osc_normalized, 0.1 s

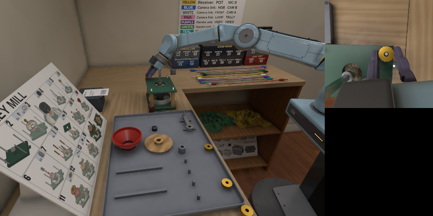R 854 -168 119, 56 27 -79, 44 -90 0, 27. Camera 710 713 451, 8 -86 -50, -100 -9 0

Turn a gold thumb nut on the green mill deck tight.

[0.008, 0.005, 0.000, -0.001, -0.001, -0.054, 0.40]
